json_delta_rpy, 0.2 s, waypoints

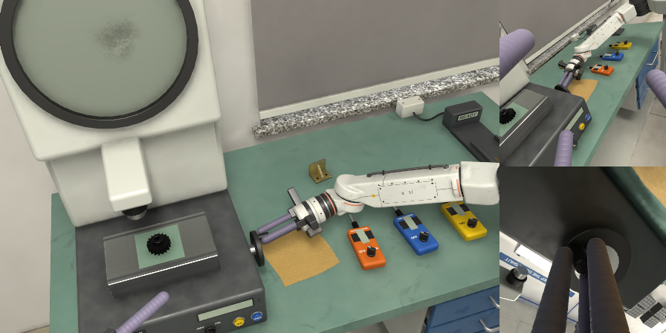R 714 -362 84, 62 76 -20, -12 -16 -98, 18. L 608 76 379, -15 -98 -12, -99 16 -6, 116. Camera 285 349 1048, 40 -63 -66, -87 -48 -7

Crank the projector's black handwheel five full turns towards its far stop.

{"right": {"position": {"x": -18.3, "y": 12.5, "z": -30.0}, "rotation": {"roll": 0.1, "pitch": 0.1, "yaw": -0.8}, "grip": 0.11}, "left": {"position": {"x": 0.1, "y": -0.1, "z": 0.0}, "rotation": {"roll": 0.0, "pitch": -0.1, "yaw": 0.0}}}
